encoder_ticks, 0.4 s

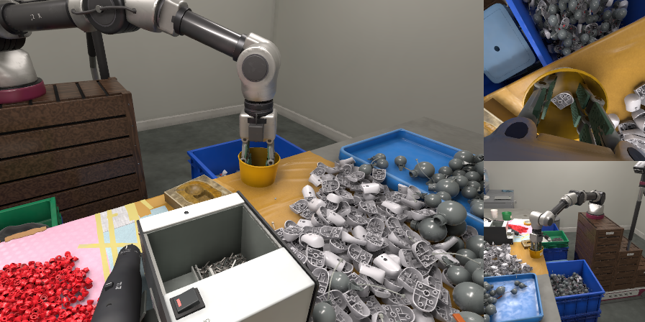R joints -43 76 34 0 67 -95, 895 417 778, 4 4 -100, 67 74 5, 38. Camera 1377 51 1131, -73 48 -48, 53 84 3
1559,2912,2431,2049,2813,970,38

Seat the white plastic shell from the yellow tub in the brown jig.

1559,2894,2438,2049,2824,971,30
